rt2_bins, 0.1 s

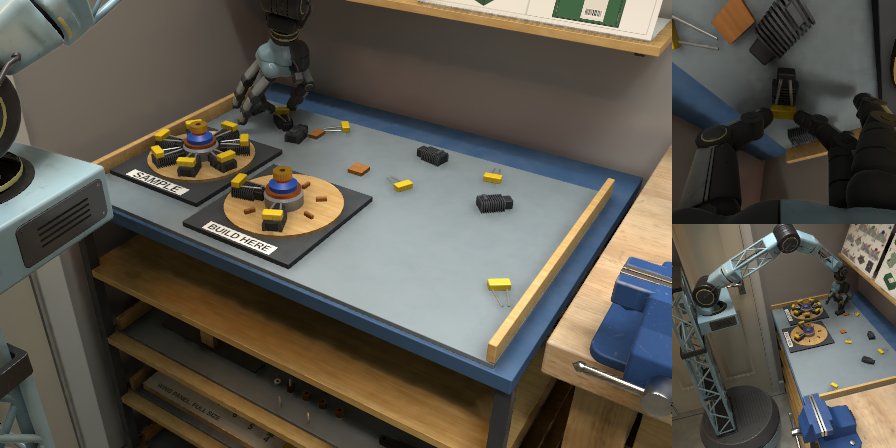R 902 69 58, 19 21 -96, -74 67 0, 27, tips 0 -27 175, 30 98 175, 0 23 177, -30 97 175. Camera -413 -760 718, 75 39 -54, 46 -89 0

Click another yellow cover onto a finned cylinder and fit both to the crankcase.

0 127 128 126 128 128 128 234 128 128 128 128 128 128 128 128 128 128 128 128
